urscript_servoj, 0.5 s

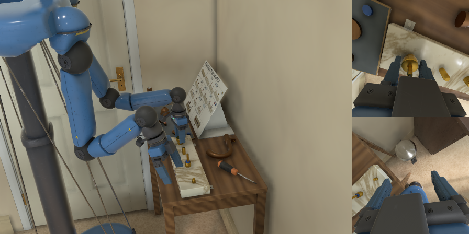R joints 40 -10 140 0 -108 0, 330 -426 219, 29 -24 -93, -64 -77 0, 94. L joints -25 17 83 0 -100 28, 496 20 72, 0 0 -100, 5 -100 0, 43. Torso joints 771. Base. Camera 52 -1477 1009, 24 85 -47, 95 -30 -6
servoj([0.7018, -0.1683, 2.4367, 0.0049, -1.8829, -0.0055]) # right
rq_move(0) # right
servoj([-0.4405, 0.2942, 1.4452, -0.0017, -1.7409, 0.4930]) # left
rq_move(137) # left
set_torso([0.771])
set_base([0.000, 0.000, 0.0000])

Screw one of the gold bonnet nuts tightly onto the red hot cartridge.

servoj([-0.4392, 0.2966, 1.4421, 0.0008, -1.7423, 1.6664]) # left
